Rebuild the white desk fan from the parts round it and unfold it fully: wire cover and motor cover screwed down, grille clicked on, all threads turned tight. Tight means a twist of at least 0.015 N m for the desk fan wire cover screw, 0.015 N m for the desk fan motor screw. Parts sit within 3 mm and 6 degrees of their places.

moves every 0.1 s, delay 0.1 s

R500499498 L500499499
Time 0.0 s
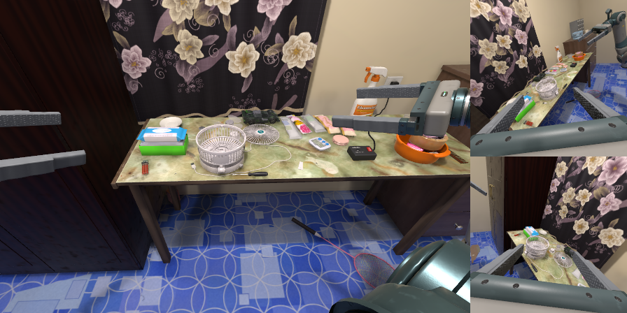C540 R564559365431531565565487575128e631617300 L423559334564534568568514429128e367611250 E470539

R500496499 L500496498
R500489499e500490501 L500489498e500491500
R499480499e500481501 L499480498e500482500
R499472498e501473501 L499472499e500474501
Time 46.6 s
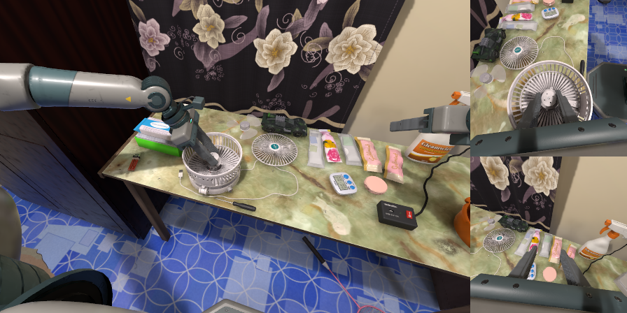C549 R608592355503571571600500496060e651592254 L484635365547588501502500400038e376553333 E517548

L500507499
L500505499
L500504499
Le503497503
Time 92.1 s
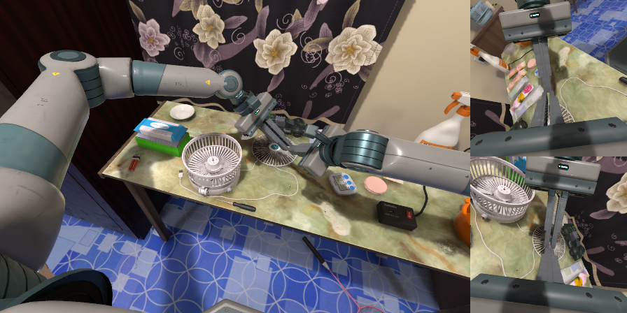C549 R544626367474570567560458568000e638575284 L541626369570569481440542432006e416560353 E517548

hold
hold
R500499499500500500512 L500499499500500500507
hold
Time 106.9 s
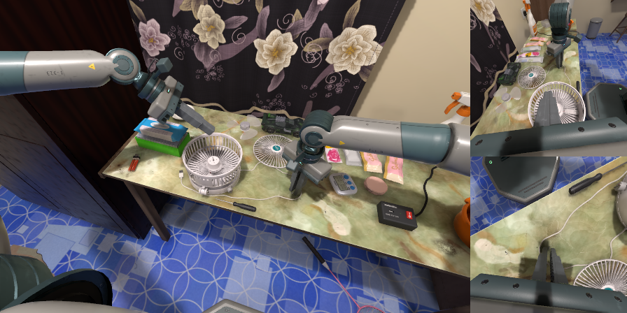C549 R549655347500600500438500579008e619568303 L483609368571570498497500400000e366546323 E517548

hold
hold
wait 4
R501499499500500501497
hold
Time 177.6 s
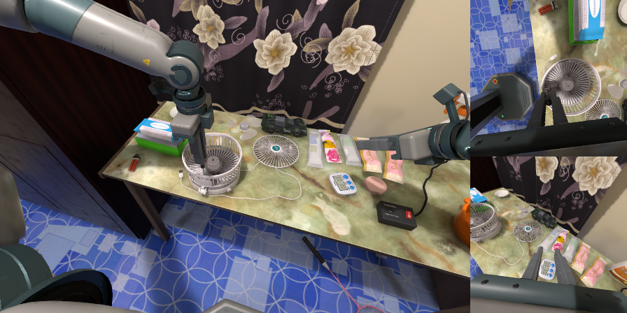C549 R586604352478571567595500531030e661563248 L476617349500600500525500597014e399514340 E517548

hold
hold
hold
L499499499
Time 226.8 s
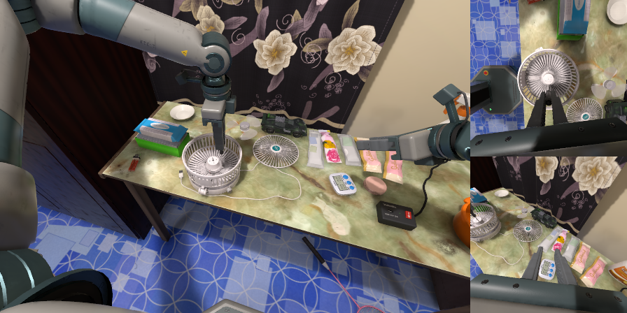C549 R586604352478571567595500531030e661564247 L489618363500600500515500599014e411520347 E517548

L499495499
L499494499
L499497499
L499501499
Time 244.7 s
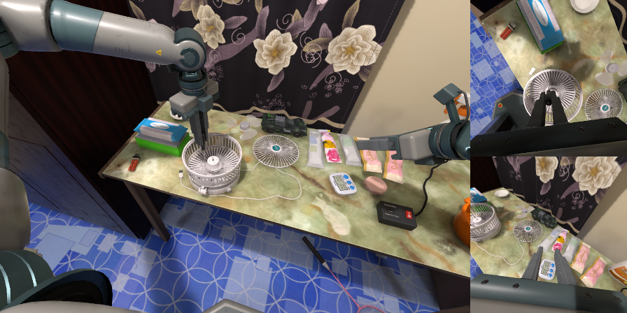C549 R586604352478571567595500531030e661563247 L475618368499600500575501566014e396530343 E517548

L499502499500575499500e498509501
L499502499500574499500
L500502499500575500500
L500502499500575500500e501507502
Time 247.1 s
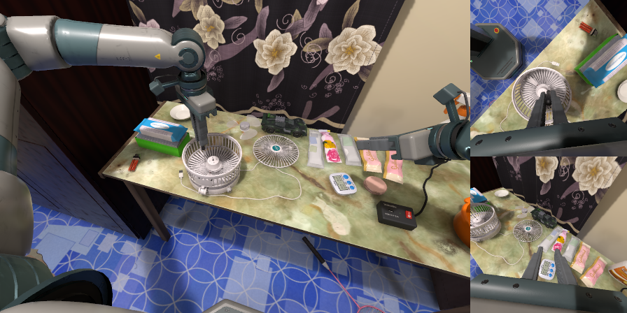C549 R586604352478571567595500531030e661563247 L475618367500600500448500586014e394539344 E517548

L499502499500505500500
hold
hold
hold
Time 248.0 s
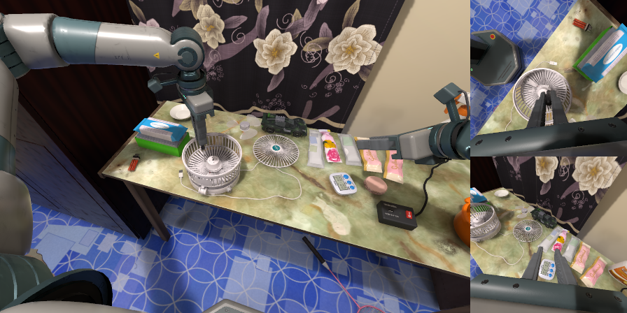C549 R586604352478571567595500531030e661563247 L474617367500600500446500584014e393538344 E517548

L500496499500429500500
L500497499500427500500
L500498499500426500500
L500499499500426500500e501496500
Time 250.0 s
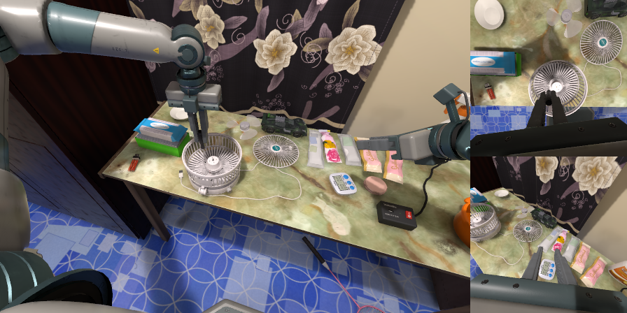C549 R586604352478571567595500531030e661563247 L475616367500600500600500497014e395531343 E517548

L499499499500426500500
L499499499500426500500e504493500
L499499499500426500500
L500499499500427500500
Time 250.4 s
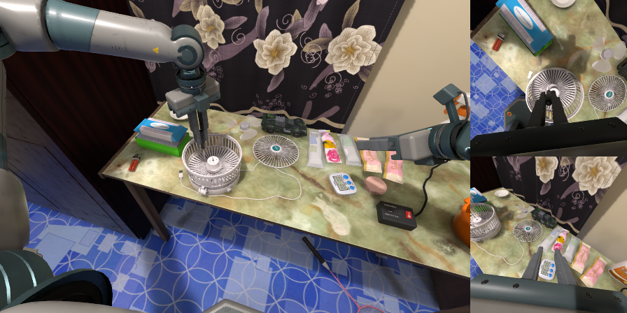C549 R586604352478571567595500531030e661563247 L474617367500600500569500572014e395529343 E517548

L500500499500443500500
L500502499500466500500
L500503499
L499503499
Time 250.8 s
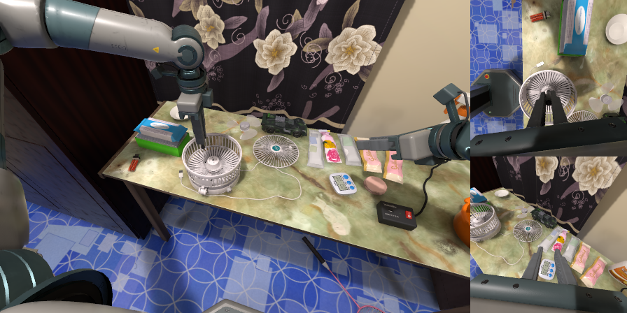C549 R586604352478571567595500531030e661563247 L474617367500600500506500600014e396527342 E517548

L499503499500499500500
L499503499
hold
L500502499
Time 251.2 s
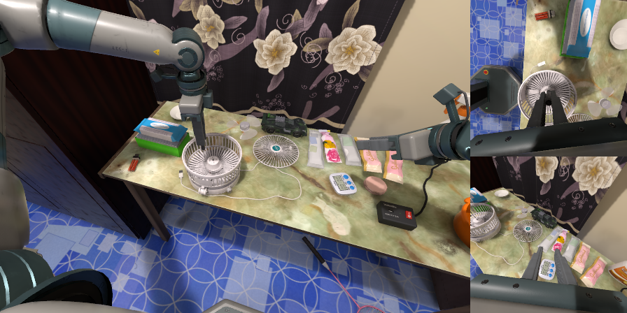C549 R586604352478571567595500531030e661563247 L474618367500600500504500600014e396528343 E517548

hold
hold
L500502499500523500500e501501501
L500502499500547500500
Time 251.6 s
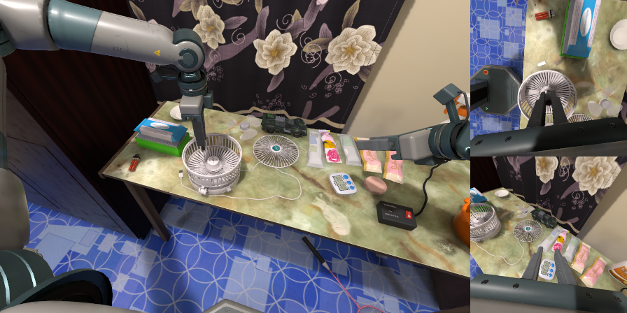C549 R586604352478571567595500531030e661563247 L474618368500600500505500600014e396528343 E517548

L500502499500565500500
L500502499500572500500e500507502
L499502499500574500500
L499502499500575499500
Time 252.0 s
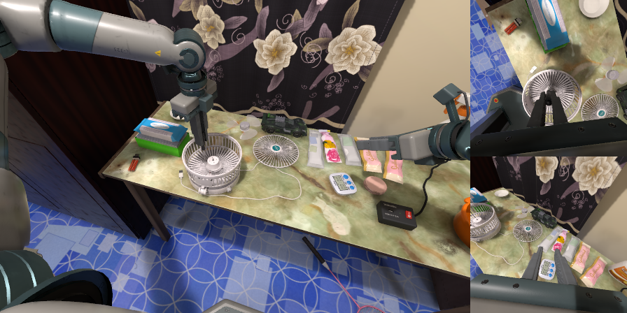C549 R586604352478571567595500531030e661563247 L475618368500600500567500574014e396529343 E517548

L499502499500575500500e500509502
L500502499500575500500
L500502499500575500500e501506502
L499502499500575500500
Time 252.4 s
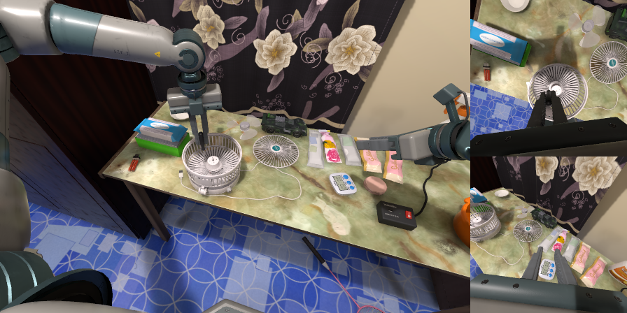C549 R586604352478571567595500531030e661563247 L475618368500600501600500499014e395531343 E517548

L499502499499574500500
L499502499500574500500e499507501
L499503499500574500500
L499503499500575500500
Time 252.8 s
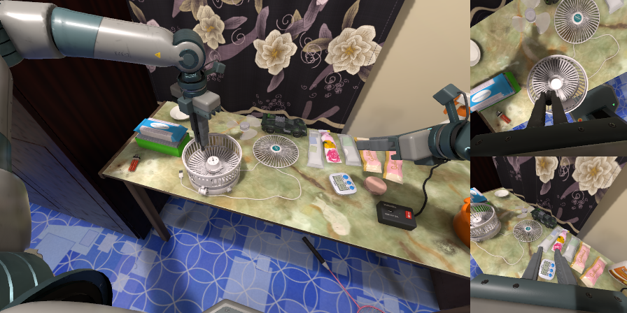C549 R586604352478571567595500531030e661564247 L475618368500600500566500425014e395533344 E517548

L499503499500575500500e499506501
L499503499500575500500
L499503499500575500500
L499503499500575500500e502507502
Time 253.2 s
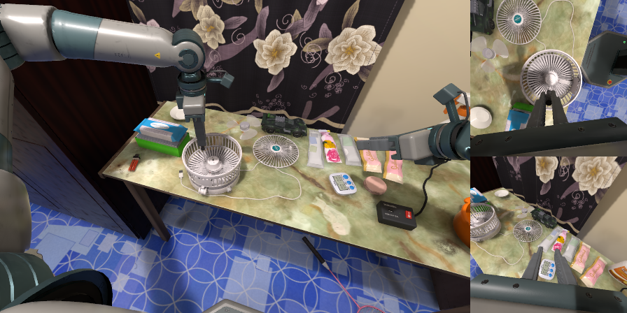C549 R586604352478571567595500531030e661563247 L475618368500600500488500401014e394535344 E517548

L499503499500575500500
L499503499500575500500
L499503499500575500500e500505501
L499503499500575500500
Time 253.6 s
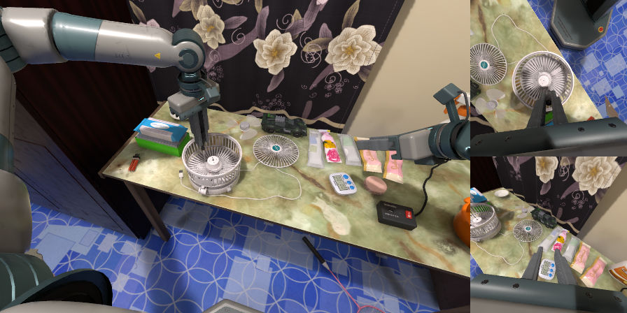C549 R586604352478571567595500531030e661563248 L475618367500600500424500435014e394536344 E517548

L499503500500574500500
L499503500500574500500e499506501
L499503500500575500500
L499503500500575500500
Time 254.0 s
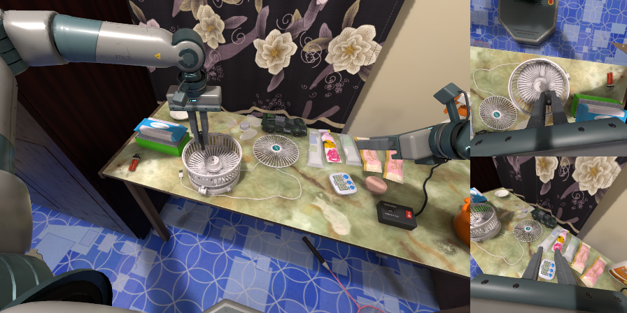C549 R586604352478571567595500531030e661563248 L475618367500600500401500513014e394537344 E517548

L499503500500574500500e500505501
L499503500500558499500
L499503499501535499500
hold
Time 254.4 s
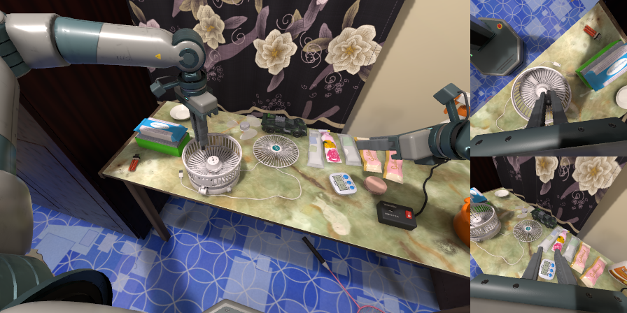C549 R586604352478571567595500531030e661563247 L475618368500600499441500580014e394538344 E517548

hold
L499503500500502500500
hold
hold
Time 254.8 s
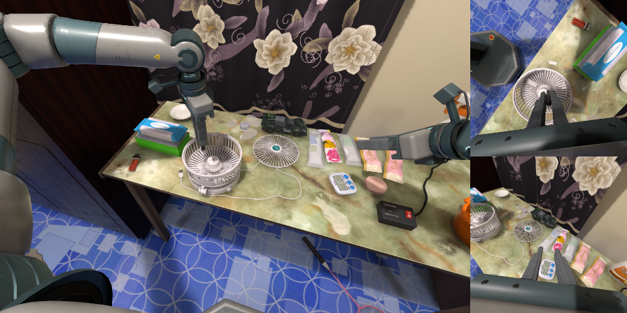C549 R586604352478571567595500531030e661563248 L474618368500600500452500588014e394538344 E517548

hold
L500499499
L500496499500496500500
L500495499500477500500
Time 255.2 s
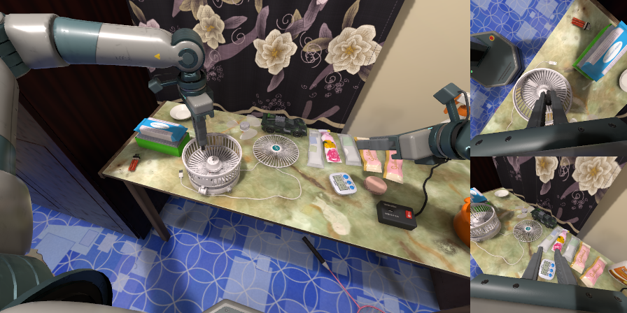C549 R586604352478571567595500531030e661563248 L474618368500600500452500588014e394538344 E517548

L500494499500454500500e501494500
L499495499500437500500e502493500
L500496499501429500500e502493500
L500498499500427500500e502494500
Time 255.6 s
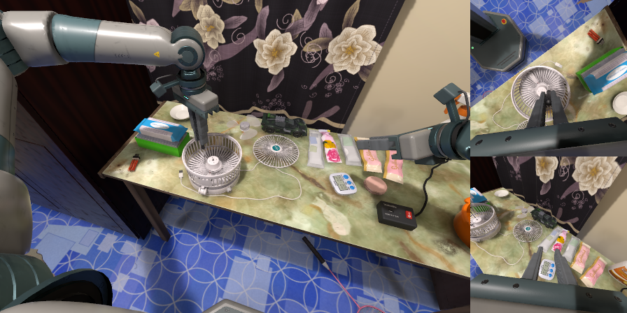C549 R586604352478571567595500531030e661563247 L475617367500600500422500562014e394537344 E517548

L500499499500426500500
L500499499500426500500
L500499499500426500500
L500499499500426500500e501495500
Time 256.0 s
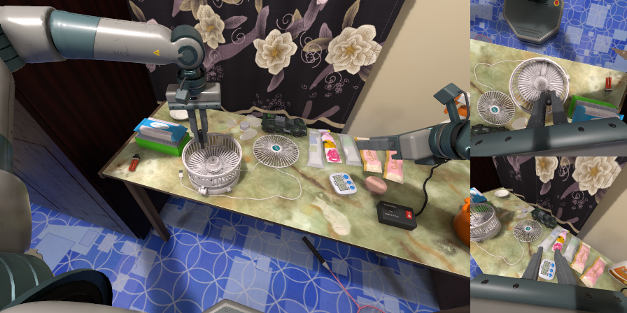C549 R586604352478571567595500531030e661563247 L475617367500600500401500484014e394535343 E517548

L500499499500426500500
L500499499500426500500
L500499499500426500500e502495500
L499499499500426500500
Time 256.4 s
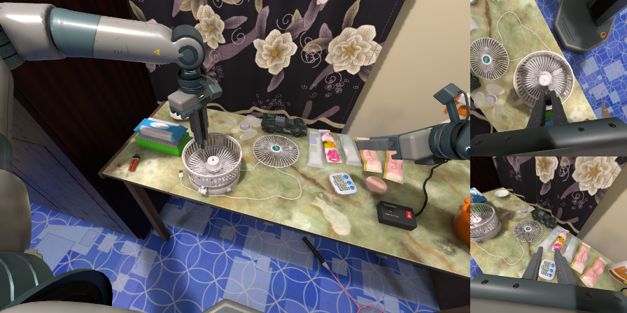C549 R586604352478571567595500531030e661563247 L475617367500600500446500416014e395534343 E517548

L499499500501426500500
L500499500501426500500e502494500
L500499500501426500500
L500499499500426500500
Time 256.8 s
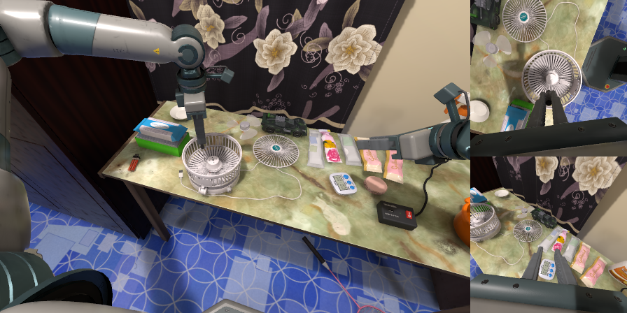C549 R586604352478571567595500531030e661563247 L475616367500600500527500404014e395532343 E517548

L499499499500426500500e503494500
L499499499500426500500
L499499499500426500500
L499499499500426500500e503493500
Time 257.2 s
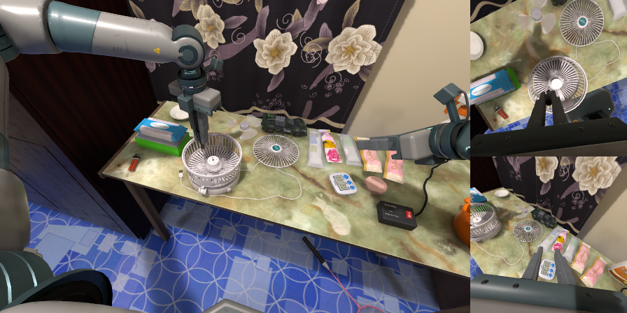C549 R586604352478571567595500531030e661563247 L475617367500600500590500456014e395530343 E517548

L499499499500426500500
L499499499500426500500
L500499499500426500500e504493500
L500499499500426500500
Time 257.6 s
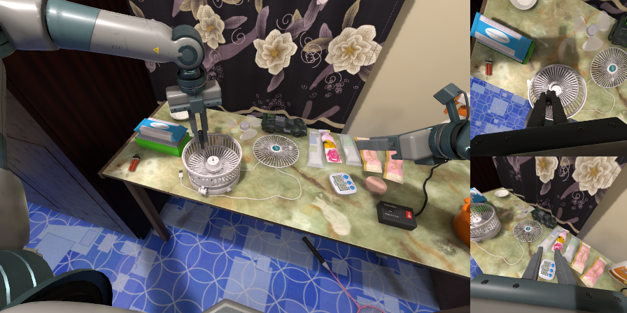C549 R586604352478571567595500531030e661563247 L474617367500600500593500538014e396528343 E517548

L500499499500426500500
L499499499500427500500e505491500
L499500499500443500500
L499502499500466500500
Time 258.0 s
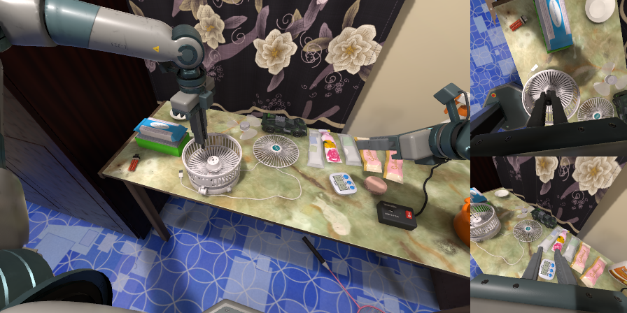C549 R586604352478571567595500531030e661563247 L475617367500600500534500594014e396526342 E517548

L499503499
L499503499
L500503499
L500503499
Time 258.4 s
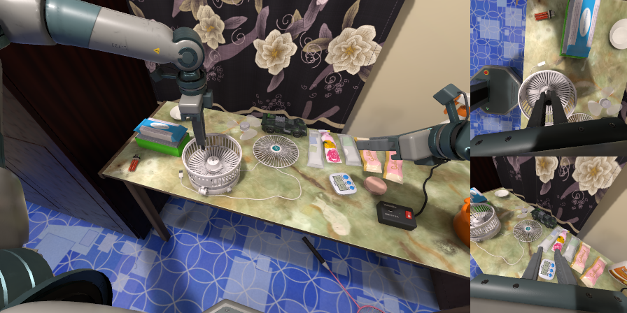C549 R586604352478571567595500531030e661564247 L474618367500600500504500600014e397525342 E517548

hold
L500502499
hold
hold
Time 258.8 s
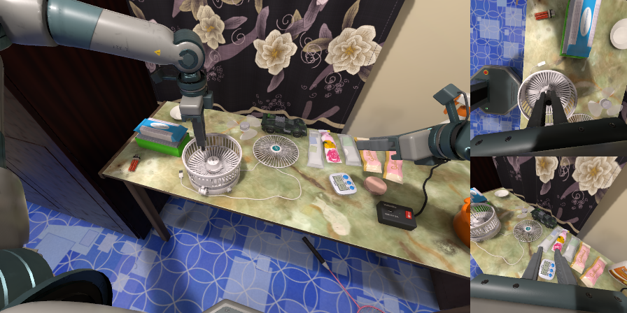C549 R586604352478571567595500531030e661564247 L475619368500600500504500600014e397525343 E517548

L499502499500523500500
L500502499500546500500e496517503
L499502500500565500500
L499502500500572500500
L499502500500574499500
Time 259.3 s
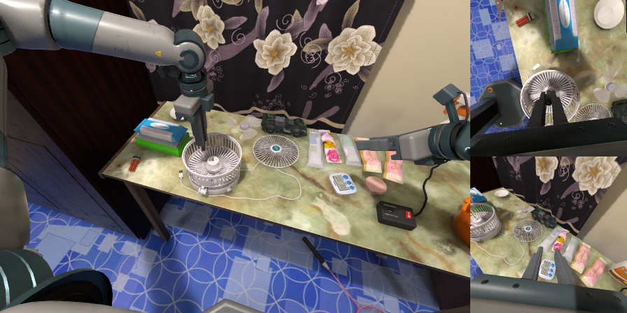C549 R586604352478571567595500531030e661564247 L475619368499600500542500591014e396528343 E517548

L499503499500575500500
L500503499500575500500
L500503499500575500500e501508502
L499503499500574500500
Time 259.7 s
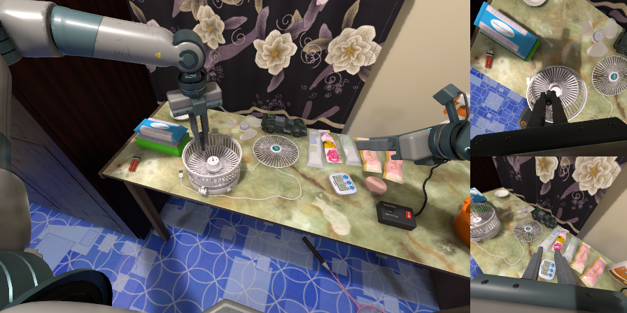C549 R586604352478571567595500531030e661564247 L475619368500600500598500519014e395533344 E517548

L499503499500574500500
L499503499500574500500e499507501
L499503499500575500500
L499503499500575500500
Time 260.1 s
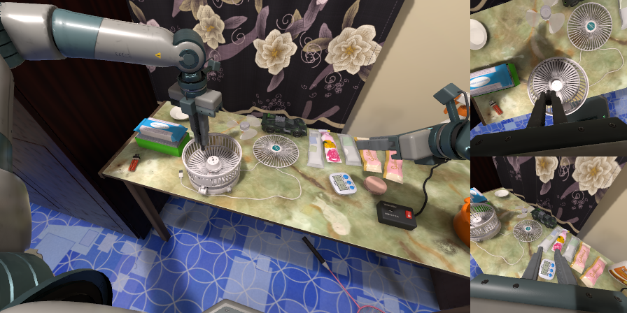C549 R586604352478571567595500531030e661563247 L475618368500600500580500440014e395534344 E517548

L499503499500575500500e499506501
L499503499500575500500
L499503499500575500500
L499503499500575500500e500505501
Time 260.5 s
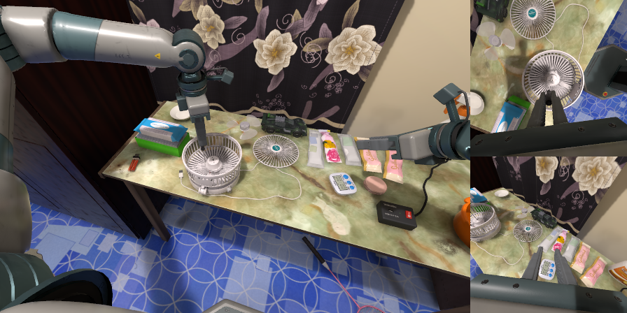C549 R586604352478571567595500531030e661563247 L475618368500600500519500402014e394535344 E517548

L499503499500575500500
L499503499500575500500
L499503499500575500500e500505501
L499503499500575500500
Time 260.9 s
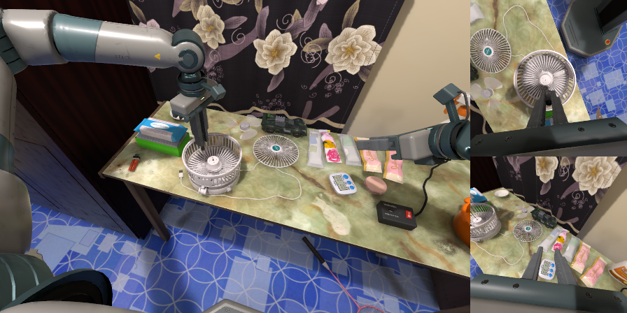C549 R586604352478571567595500531030e661563248 L475618368500600500439500420014e394537344 E517548

L499503499500574500500
L499503499500574500500e500505501
L499503499500575500500
L499503500500575500500
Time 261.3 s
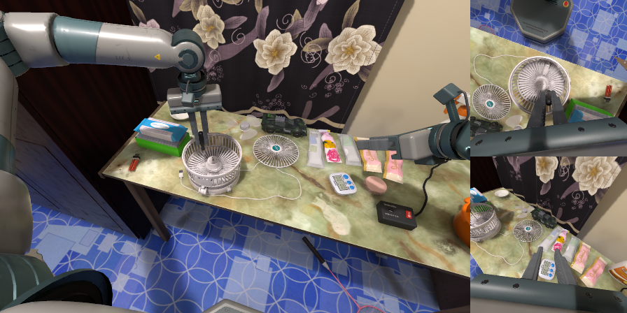C549 R586604352478571567595500531030e661563248 L475618367500600500400500492014e394538344 E517548

L499503500500575500500e499507501
L499503500500574500500
L499503499500558500500
L499503499501535500500
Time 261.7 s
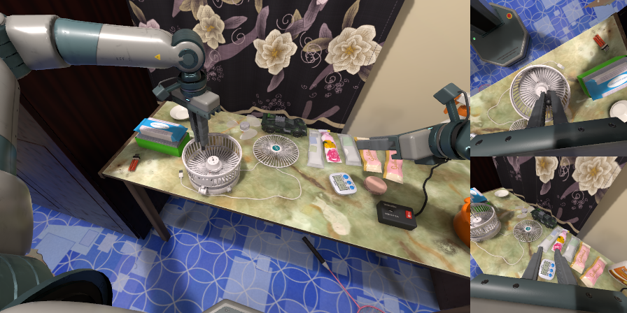C549 R586604352478571567595500531030e661563247 L475619368500600500428500569014e394539344 E517548

hold
hold
L499503500500502500500
hold
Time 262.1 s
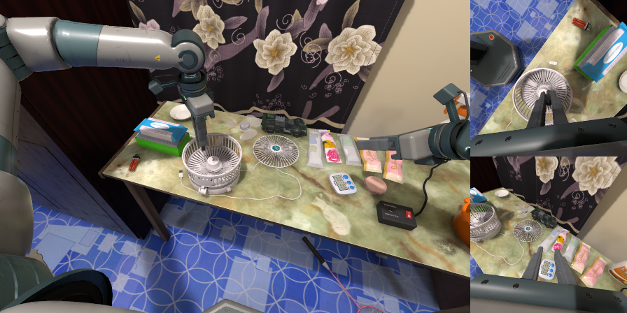C549 R586604352478571567595500531030e661563248 L475619368500600500451500587014e393540344 E517548

hold
hold
L499503499
hold
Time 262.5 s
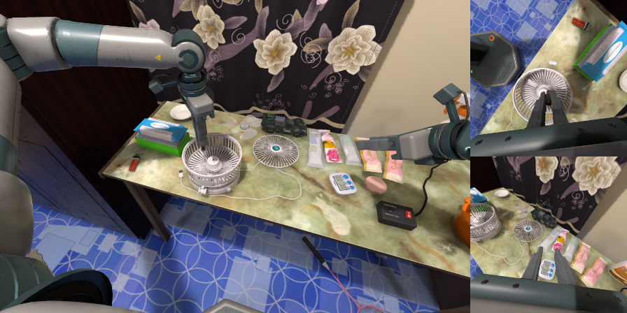C549 R586604352478571567595500531030e661563248 L475619368500600500452500588014e394540344 E517548

hold
L499499499
L499496500500496500500e501496500
L499495499500477500500e502494500
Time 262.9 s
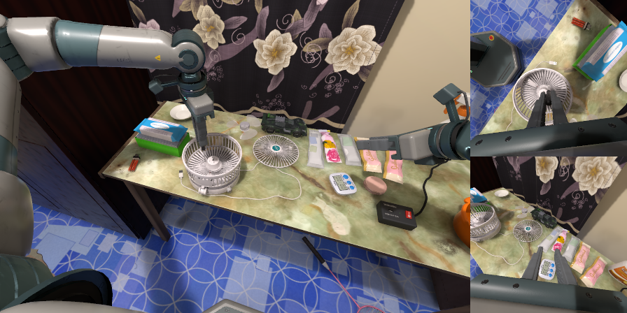C549 R586604352478571567595500531030e661563247 L475619367500600500452500588014e393540344 E517548

L500495499500454500500e501494500
L500496498500437500500e501494500
L500497499500429499500e502495500
L500497499500427499500
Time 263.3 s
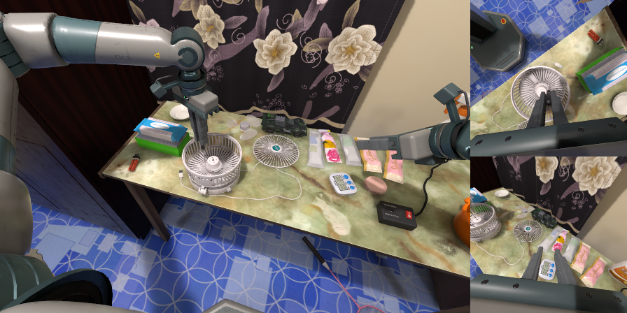C549 R586604352478571567595500531030e661563247 L474617367500600500416500554014e394538344 E517548

L500498499500426500500
L500498499500426500500e503496501
L500499499500426500500
L500499499500426500500
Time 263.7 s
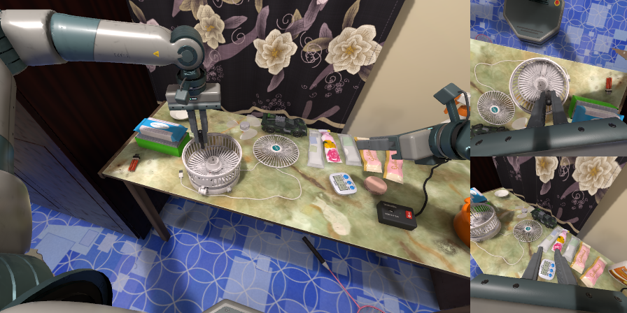C549 R586604352478571567595500531030e661563247 L475617367500600500401500483014e394537344 E517548

L500499499500426500500e504496501
L500499500500426500500
L500499500500426500500
L500499499500426500500e502494500
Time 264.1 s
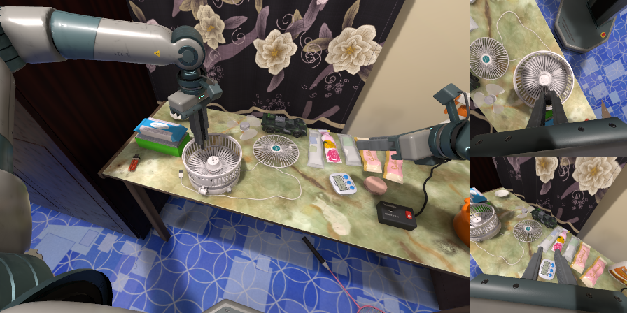C549 R586604352478571567595500531030e661563247 L475617367500600500456500410014e394535344 E517548

L500499499500426500500
L499499499501426500500
L499500499500426500500e502495500
L499499500501426500500
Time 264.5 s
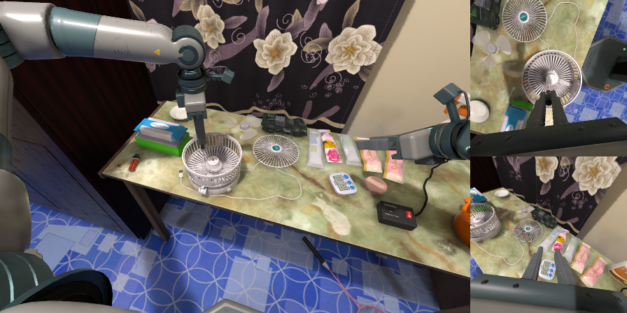C549 R586604352478571567595500531030e661563247 L475617367500600500528500404014e395533343 E517548

L500499500500426500500
L499499499500426500500e503494500
L499499499500426500500
L499499499500426500500
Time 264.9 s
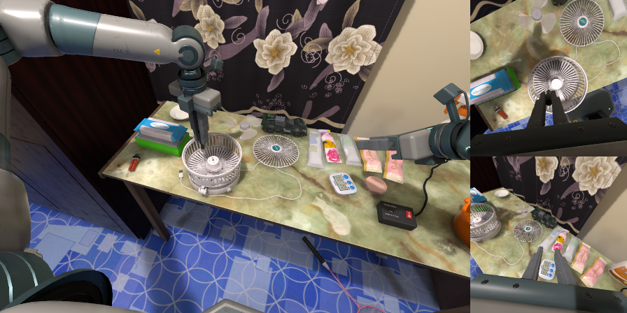C549 R586604352478571567595500531030e661563247 L475617367500600500590500456014e395532343 E517548

L499499499500426500500e503494500
L500499499500426500500
L500499499500426500500
L499499499500426500500e504493500
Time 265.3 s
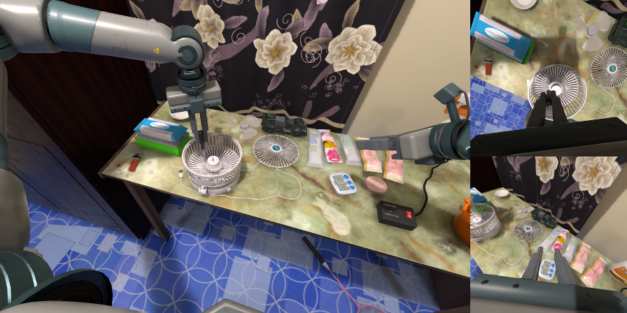C549 R586604352478571567595500531030e661563247 L475617368500600500588500548014e395529343 E517548

L499499499500427500500
L499499499500427500500
L500501499500443500500
L500502499500465500500
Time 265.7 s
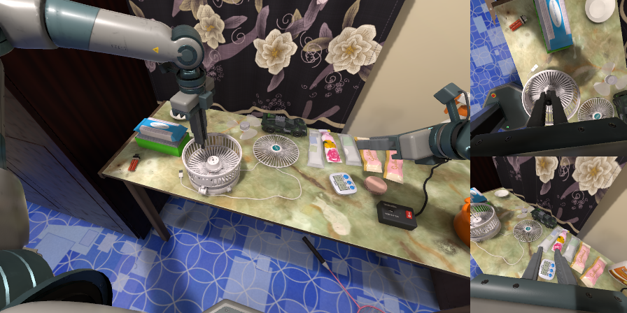C549 R586604352478571567595500531030e661563247 L474617367500600500534500594014e396527342 E517548

L500503499
L499503499
L499503499
L499502499
